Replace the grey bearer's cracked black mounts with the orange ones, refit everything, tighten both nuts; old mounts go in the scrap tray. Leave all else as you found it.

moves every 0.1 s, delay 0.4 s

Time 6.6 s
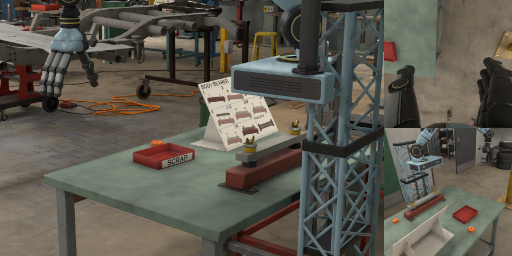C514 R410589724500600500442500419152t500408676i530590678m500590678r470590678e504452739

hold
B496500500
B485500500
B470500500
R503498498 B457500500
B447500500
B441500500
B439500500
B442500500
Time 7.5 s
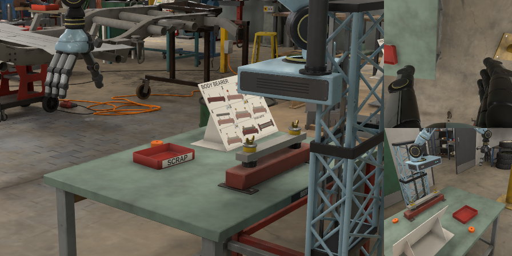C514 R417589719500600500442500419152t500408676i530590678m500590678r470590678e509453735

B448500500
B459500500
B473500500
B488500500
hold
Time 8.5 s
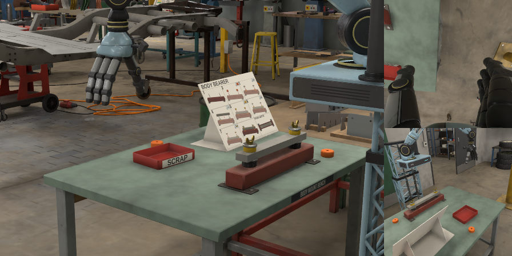C514 R450589696499600500442500419152t500408676i530590678m500590678r470590678e543452711

R530490520500514501500t500509500i500490500m500490500r500490500
R538487524500517501500t500510500i500490500m500490500r500490500
R541486526500518501500t500509499i500490499m500490499r500490499
R541487527500518500500t500508499i500490499m500490499r500490499
R541487527500519500500t500507500i500489500m500489500r500489500
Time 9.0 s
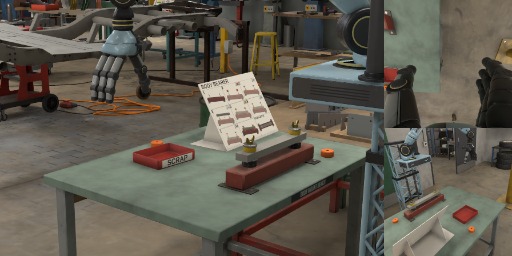C514 R455587700499600500435500424149t500413677i530585679m500585679r470585679e546450711

R540487527500519500500t500506500i500489500m500489500r500489500
R540486526500519500500t500507500i500489500m500489500r500489500
R541487526500519499500t500508500i500489500m500489500r500489500
R541487527500519499500t500509499i500489500m500489500r500489500
R540487527500518499500t500509499i500488500m500488500r500488500
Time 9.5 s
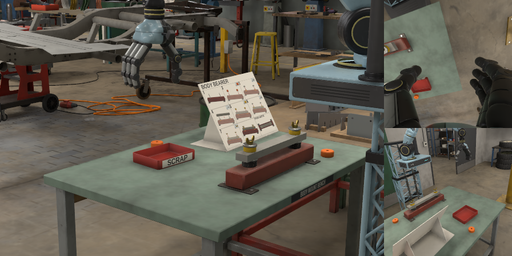C514 R476580714497600501413498450121t500425676i530569678m500569678r470569678e564437714

R540487526500518500500t500509500i500488500m500488500r500488500
R540487526500519500500t500510500i500488500m500488500r500488500
R541487527500519499500t500510500i500490500m500490500r500490500
R541487526500519499500t500511500i500495500m500495500r500495500
R540487526500518499500t500510500i500496500m500496500r500496500
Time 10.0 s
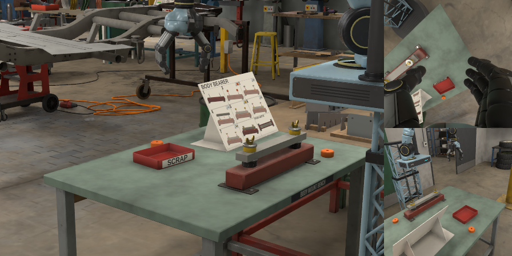C514 R497573728497600501402497482093t500436676i530552678m500552678r470552678e583428715

R540486526500518500500t500511500
R540487527500519500500t500501500i500499500m500499500r500499500
R540487527500519499500t500506499i500496499m500496499r500496499
R540487526500519499500t500501500i500499500m500499500r500499500
R539487526500518499500t500505500
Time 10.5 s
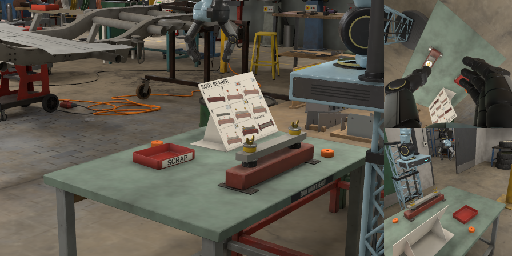C514 R518567742496600502402496517068t500449676i530541678m500541678r470541678e603422716

R537488525500517499500t500502500i500500501m500500501r500500501
R533489523500516499500t500510498i500495499m500495499r500495499
R525492517501512499500t500501500i500501500m500501500r500501500
R516494511501508499500t500502500
R508497506t500499501
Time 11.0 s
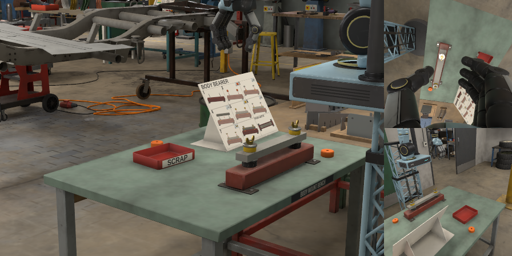C514 R539560757496600502413496550061t500455676i530539678m500539678r470539678e622420714

Ri500501500m500501500r500501500
hold
R500500500500500500500
hold
R500500500
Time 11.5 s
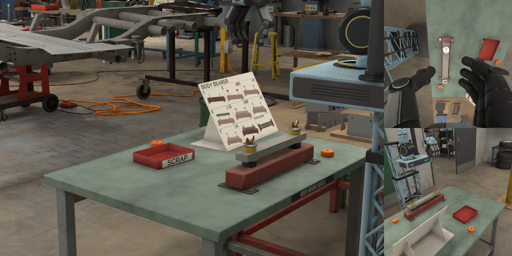C514 R549556763497600503423496563058t500458676i530539678m500539678r470539678e631420712

hold
hold
R500501500
R500504500e501504502
R500508500e501509502
R500512500e501513500
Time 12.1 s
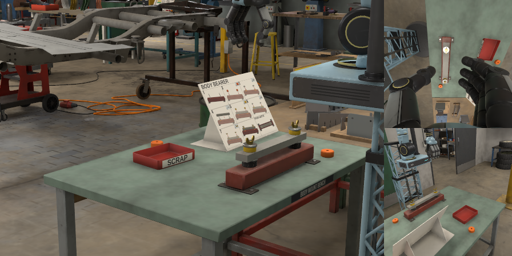C514 R549557763497600503423496563058t500458676i530539678m500539678r470539678e631420712

R500515500e500517500
R500520500e500520500
R500524500e498522501
R501527500e496522501
R500525500e497521501
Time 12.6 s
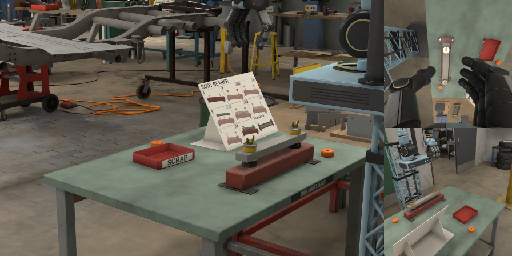C514 R549560763497600503423496563058t500458676i530539678m500539678r470539678e631423713

R500522500e499521500
R500520500e501521500
R500520500e501521500
R500519500e501521500
R500520500e500521500
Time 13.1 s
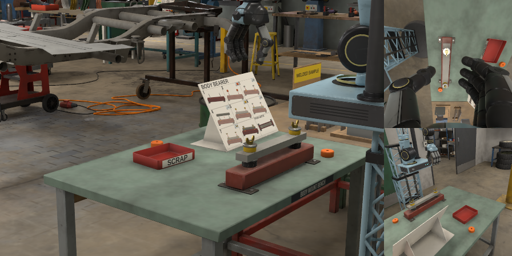C514 R549573763497600503423496563058t500458676i530539678m500539678r470539678e630434713

R500520500e500521500
R500520500e500521500
R500521500e499521500
R500521500e499521500
R500520500e500521500
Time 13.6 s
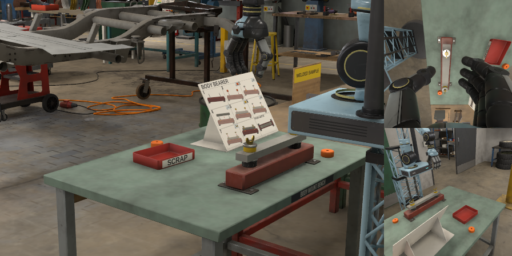C514 R549583763497600503423496563058t500458676i530539678m500539678r470539678e630445713

R500519500e501521500
R500519500e501521500
R500521500e500521501
R500521501e500521500
R500522500e499521500
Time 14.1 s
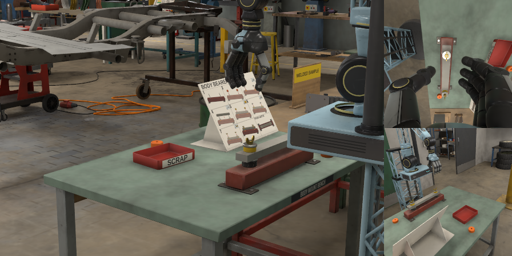C514 R549594763497600503422496563058t500458676i530539678m500539678r470539678e630456713

R500520500e501521500
R500520500e501521500
R500521500e500521500
R501522500e499521500
R500520500e500521500
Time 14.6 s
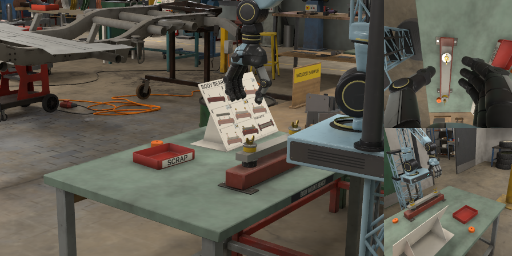C514 R549605763497600503423496563058t500458676i530539678m500539678r470539678e630467713

R500519500e501521500
R500520500e500521500
R500521500e500521500
R500521500e500521500
R500519500e501521500
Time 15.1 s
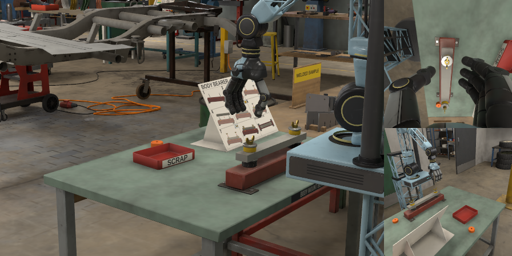C514 R549616763497600503423496563058t500458676i530539678m500539678r470539678e630478713

R500516500e503521499
R500512500e504518499
R501507500e502511499
R501503500e500504500
hold
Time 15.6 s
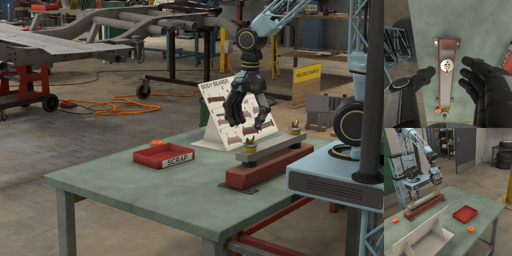C514 R549627763497600503423496563058t500458676i530539678m500539678r470539678e630489713

hold
R500501500
hold
R499501501
R492503509
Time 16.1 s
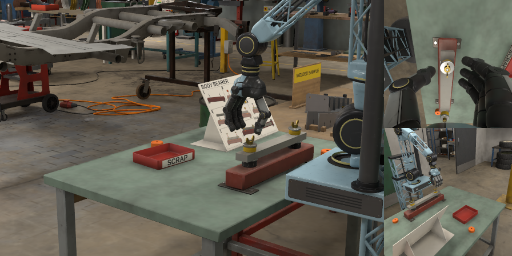C514 R549630763497600503423496563058t500458676i530539678m500539678r470539678e632494713

R484505518
R476508526
R475511527
R482517520
R491520508
R502514488
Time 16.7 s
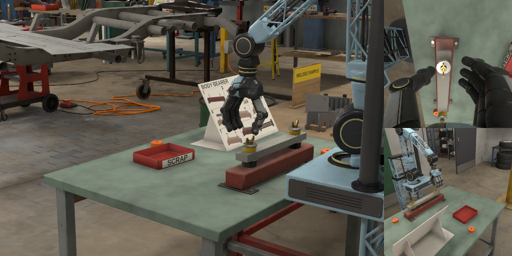C514 R546632767497600503422496563058t500458676i530539678m500539678r470539678e626494714

R511505474
R525500479
R535500496
R529500518t500496500
R514499533
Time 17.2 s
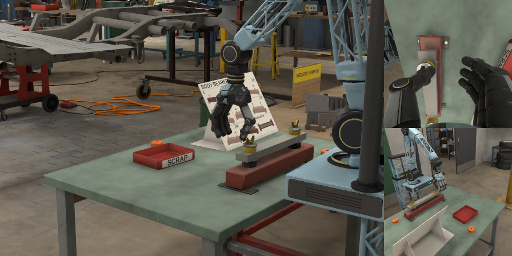C514 R538639773498600502422497563057t500459676i530539678m500539678r470539678e611495719

R489500533t500497500
R471500522
R465500499t500502500
R471500478t500504500
R492499466t500505500
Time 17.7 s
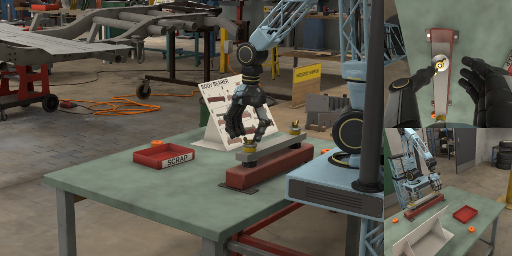C514 R550639775496600503423496563059t500457676i530539678m500539678r470539678e620494717

R514499465t500503500
R532499482
R537500503t500498501
R524501524t500497501
R506500535t500497501
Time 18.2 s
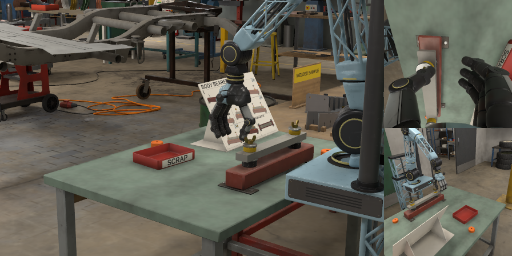C514 R538639773497600503422496563057t500459676i530539678m500539678r470539678e612495719

R482500530t500498500
R467500516
R467500492t500502499
R477499473
R500499464t500503499
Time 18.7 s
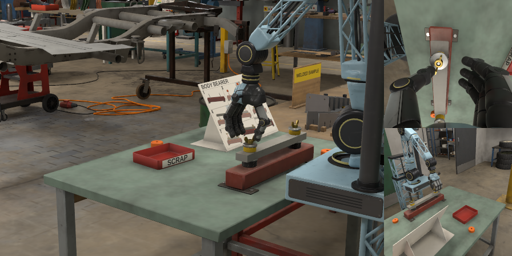C514 R550639776497600502423496563059t500457677i530539678m500539678r470539678e619494718

R520500468t500501500
R534500488
R535500510
R519500529t500497501
R498500536t500497500
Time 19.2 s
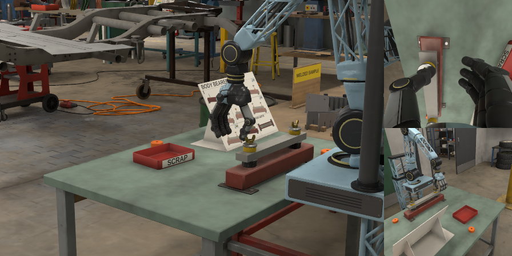C514 R539639772497600503422496563056t500460675i530539678m500539678r470539678e613495718

R476500526t500499500
R465500509
R469499485
R482499468t500503500
R506499464t500503500
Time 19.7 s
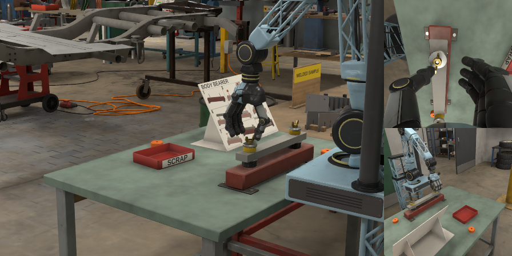C514 R549638777497600502423496563059t500457676i530539678m500539678r470539678e618494718

R527500473
R536500496t500499500
R532500517t500497500
R512500532t500496500
R491500535
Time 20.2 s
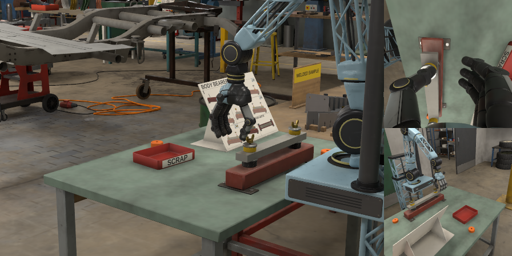C514 R539638770497600503422496563056t500460676i530539678m500539678r470539678e614495718

R471500521
R464500501t500502500
R473499479
R489499465t500504500
R512499468
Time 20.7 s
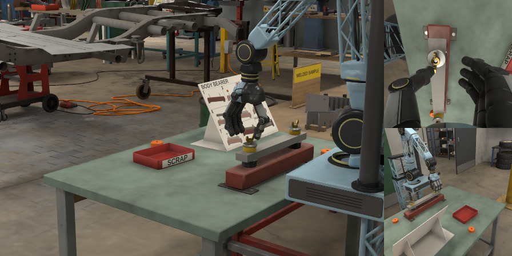C514 R548638778497600502423496563060t500456676i530539678m500539678r470539678e617495718

R528500480
R523500492t500499500
hold
R500501499
hold
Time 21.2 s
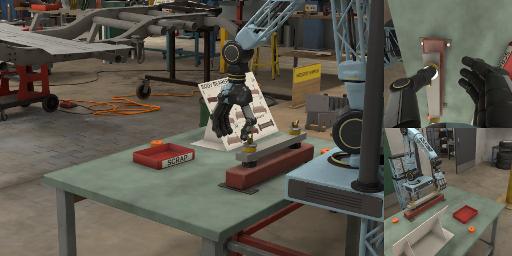C514 R540638770497600503422496563056t500460676i530539678m500539678r470539678e615495718

R501500500
hold
R500495500
R500485500
R503480503
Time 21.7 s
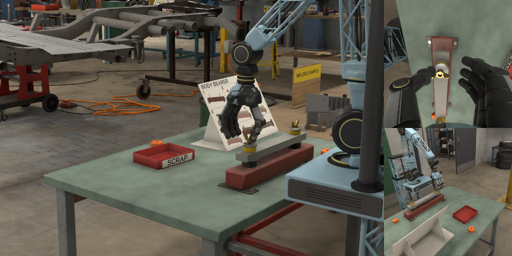C514 R546638768497600503423496563057t500459676i530539678m500539678r470539678e621494716

R508482509
R517489518
R527495529
R535499537
R537501540
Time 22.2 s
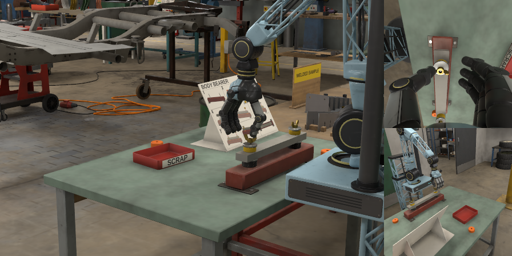C514 R546633768497600503422496563057t500459676i530539678m500539678r470539678e625494715

R537502540
R537502540
R538501541
R538500541
R538501540
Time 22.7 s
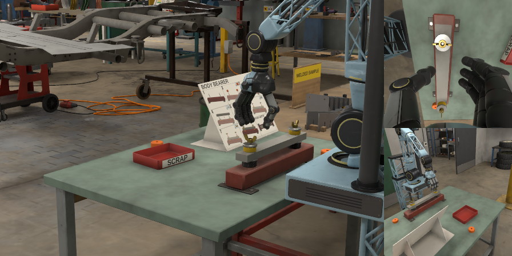C514 R561630784496600502422496563057t500459676i530539678m500539678r470539678e629494715

R537501540
R535501538
R531501535
R527501529e482503515
R522501524
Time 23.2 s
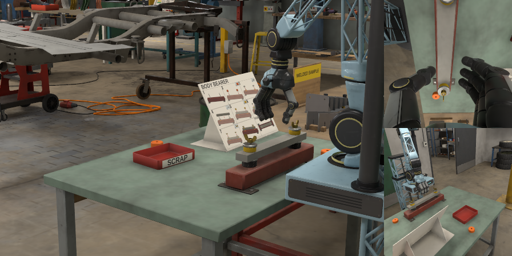C514 R580631805496600502422496563057t500459676i530539678m500539678r470539678e625494719

R516500518
R513500513
R508500507
hold
R500500501
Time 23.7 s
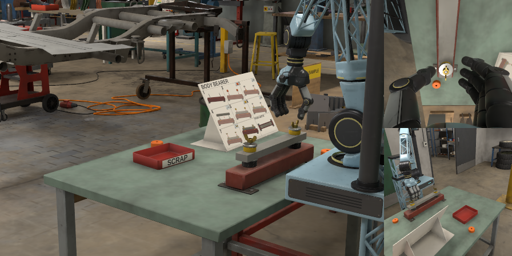C514 R596631822497600502422496563057t500459676i530539678m500539678r470539678e615496728

hold
hold
hold
R490502506
R479504512
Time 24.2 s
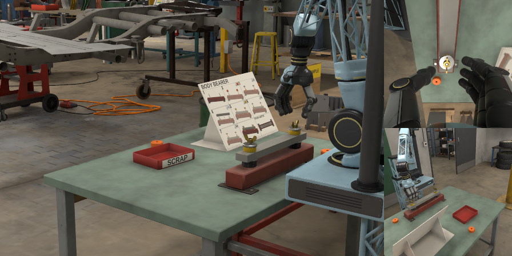C514 R600631826497600503422496563057t500459676i530539678m500539678r470539678e613496730

R470507517
R470509518
R478515513
R489520505
R501514486
R510505473
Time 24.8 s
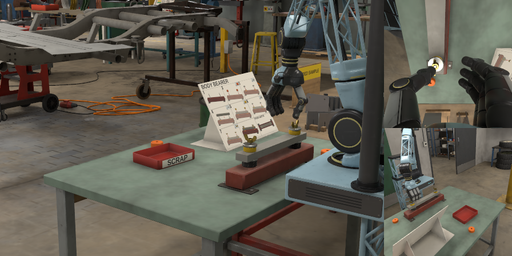C514 R590633831498600502422497563057t500459676i530539678m500539678r470539678e607498734

R525498478
R535499496t500497500
R529500519t500496501
R514500534t500496501e481510525
R490500534t500497501e474511524
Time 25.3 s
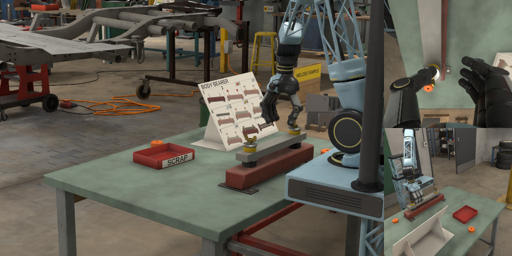C514 R589639827497600503422496563055t500461675i530539678m500539678r470539678e603499736

R471500523e477509515
R465499498t500502500e489502498
R471499478e502495483
R492499466t500504499e516490475
R513500465t500502499
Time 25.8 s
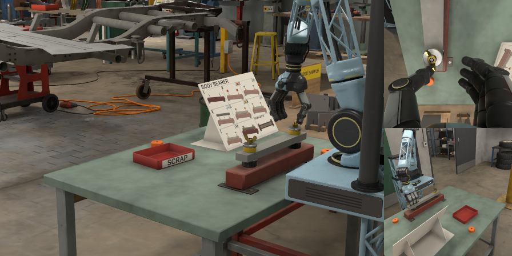C514 R594639838497600502423497563061t500455677i530539678m500539678r470539678e601501742

R531500482
R537500503
R525500524
R506500536t500497500
R483500531t500498500
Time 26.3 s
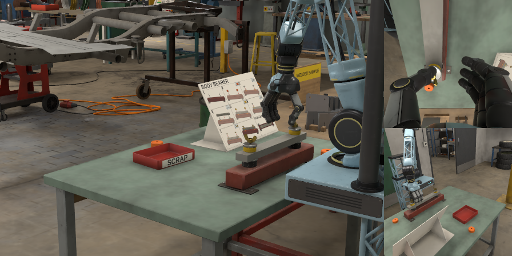C514 R590639826497600503422496563055t500461675i530539678m500539678r470539678e603499735

R468500516
R467499491t500502500
R476499473t500504500
R498499465
R520500468t500501501
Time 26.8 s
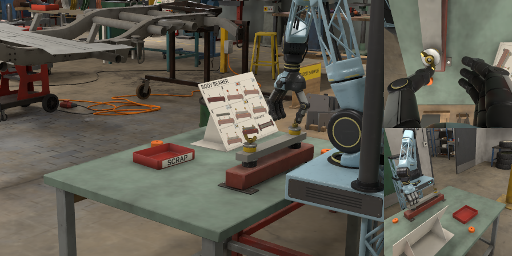C514 R593639838497600502423497563061t500455676i530539678m500539678r470539678e600501743

R534500488
R535500510t500497501
R518500529t500497501e485508521
R499500536t500497500e474512526
R477500526t500499500
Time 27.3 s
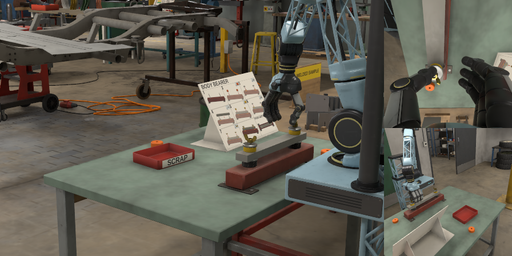C514 R591638826497600503422496563054t500462675i530539678m500539678r470539678e605498735

R466500509
R470499485t500503499
R482500468
R505499464t500503499
R526500473
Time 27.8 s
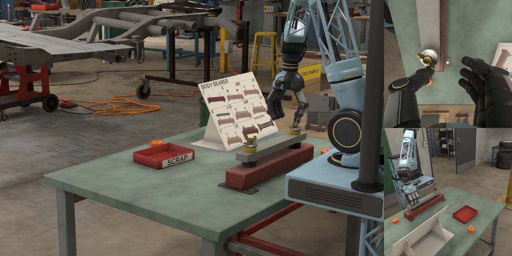C514 R592638838497600502423497563061t500455677i530539678m500539678r470539678e599502742

R535500496
R532500517t500497501
R513500532t500496501
R492500535
R472500521
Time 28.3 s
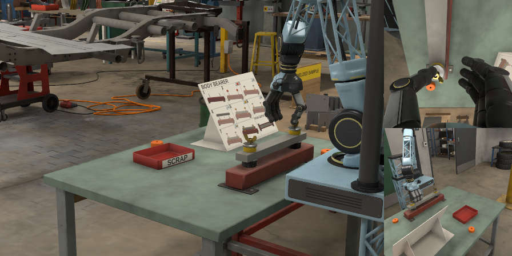C514 R592638826497600503422496563054t500462675i530539678m500539678r470539678e605498734

R464500501e485503499
R473499478t500503500e500495483
R489500465e516490475
R513499469t500502500e524490478
R529500481
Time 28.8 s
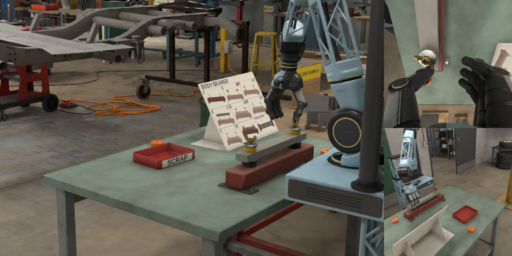C514 R591638838498600502422497563061t500455676i530539678m500539678r470539678e599502743

R523500492t500499500
hold
R500500499
hold
hold
